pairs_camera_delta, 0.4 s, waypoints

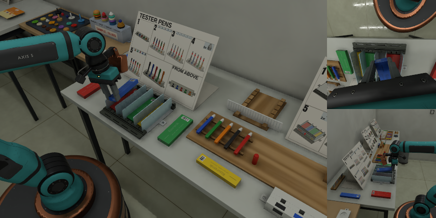R -189 -46 970, 22 76 61, -86 -15 49, 33. Base. Camera 734, -5 -73 -68

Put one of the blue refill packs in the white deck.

position x=+5 y=+22 z=-6 rotation rx=-0.6 ry=+8.9 rz=+7.3 grip=-10 | base forward=+0 left=+0 turn_left=+0.0
